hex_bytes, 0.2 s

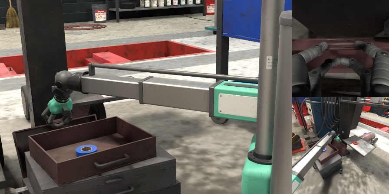R -387 561 1603, -29 84 45, 84 0 54, 52, tips 17 -32 146, 18 36 146, -18 5 139, -18 -4 138. Camera 827, -1 28 96, 100 3 0

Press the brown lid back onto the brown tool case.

7AE7FB79E7F88497E7B33800800800800800800800800800800800800
